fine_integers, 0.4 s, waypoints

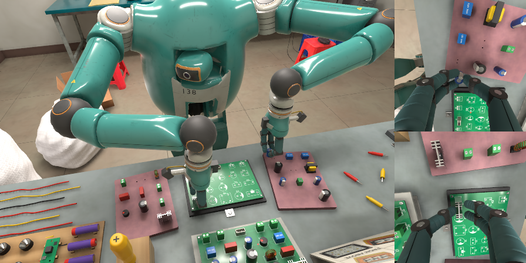R 467 -81 57, -7 -2 -100, -100 -1 7, 14, tips 0 -16 145, 12 15 147, -12 15 147. L 364 165 63, 0 1 -100, 100 -4 0, 4, tips 0 12 145, 12 -9 146, -12 -9 147. Base. Camera 808 -127 594, -73 11 -67, 19 98 -4
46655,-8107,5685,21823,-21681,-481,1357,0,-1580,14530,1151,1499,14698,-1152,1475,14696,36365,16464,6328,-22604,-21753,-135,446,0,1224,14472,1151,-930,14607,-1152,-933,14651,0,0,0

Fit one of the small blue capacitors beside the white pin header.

45964,-9151,7670,23193,-20312,-478,1423,0,-1560,14534,1151,1543,14698,-1151,1519,14695,37280,11788,6255,-28925,-12163,-251,0,0,-179,13771,1152,170,14107,-1152,270,14051,-1,3,0
